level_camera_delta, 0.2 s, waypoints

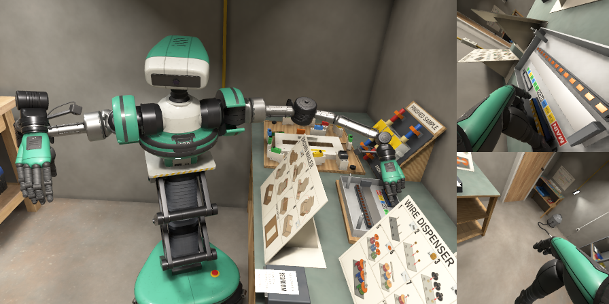R -450 516 720, 0 100 0, 29 0 -96, 96, tips 15 -12 123, 21 106 124, 4 106 125, -13 107 122, -28 104 102. L 652 779 1067, 29 96 -5, 15 1 99, 69, tips 15 11 123, 15 -104 124, 7 -43 74, -10 -41 65, -21 -39 60. Base. Camera 826, 1 49 87, 100 -3 0

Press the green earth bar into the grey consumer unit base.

R500500500 L500463500500500500499t500500500i500500500m500500500r500501501l500500500 B500500500
